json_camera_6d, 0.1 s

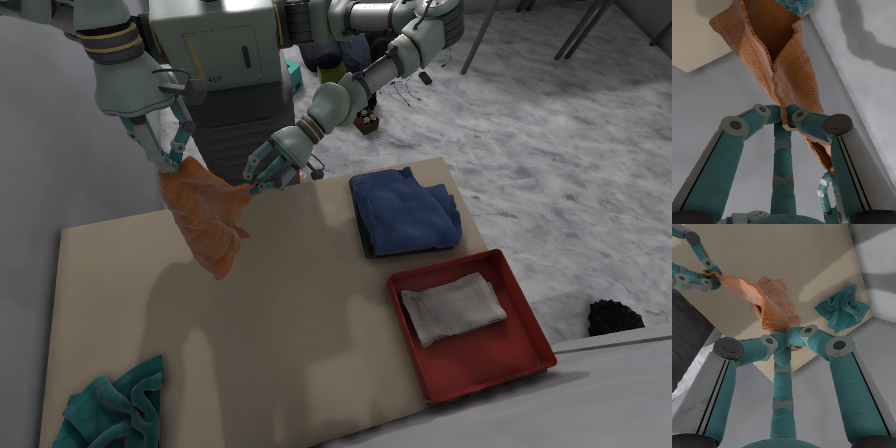R -247 -96 492, 3 67 74, -73 52 -44, 0, tips 0 -5 143, 10 4 146, -7 2 147. L -171 -79 680, -71 70 0, 66 67 -34, 1, tips 0 9 147, 7 -5 148, -7 -5 148. Base. Camera 897, 5 -44 -90
{"right": {"position": [-0.247, -0.096, 0.492], "rotation": [0.681, 0.530, -0.506, -0.732, 0.517, -0.443], "gripper": 0.000, "thumb": [0.000, -0.005, 0.143], "index": [0.010, 0.004, 0.146], "middle": [-0.007, 0.002, 0.147]}, "left": {"position": [-0.171, -0.079, 0.680], "rotation": [0.236, 0.242, 0.941, 0.659, 0.671, -0.338], "gripper": 0.001, "thumb": [0.000, 0.009, 0.147], "index": [0.007, -0.005, 0.148], "middle": [-0.007, -0.005, 0.148]}, "base": [0.000, 0.000, 0.000]}

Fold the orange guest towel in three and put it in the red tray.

{"right": {"position": [-0.245, -0.091, 0.492], "rotation": [0.691, 0.489, -0.532, -0.722, 0.511, -0.467], "gripper": 0.028, "thumb": [0.000, 0.014, 0.130], "index": [-0.021, -0.012, 0.120], "middle": [0.024, -0.014, 0.118]}, "left": {"position": [-0.153, -0.081, 0.667], "rotation": [0.349, 0.220, 0.911, 0.632, 0.663, -0.402], "gripper": 0.037, "thumb": [0.000, -0.019, 0.128], "index": [-0.028, 0.016, 0.116], "middle": [0.024, 0.014, 0.118]}, "base": [0.000, 0.000, 0.000]}
